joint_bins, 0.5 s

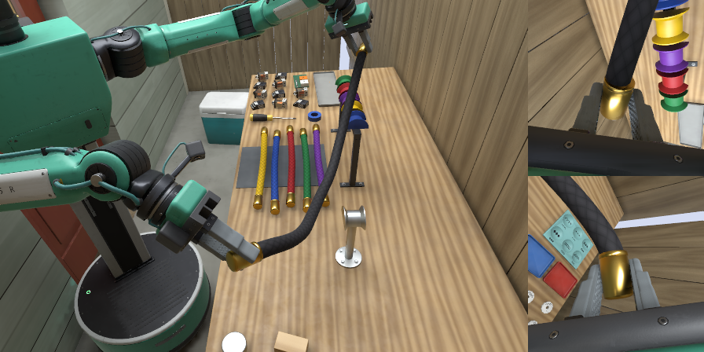R joints 96 2 -88 54 69 -44 125, 862 129 426, 70 43 -57, 53 22 82, 29. L joints 70 85 -46 85 56 -101 -73, 498 779 431, 16 49 -86, -86 -36 -36, 29. Torso joints 708. Camera 1138 -1 828, -64 41 -65, 60 80 -8

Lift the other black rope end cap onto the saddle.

123 115 130 98 119 144 120 0 155 74 129 53 80 141 95 44 128
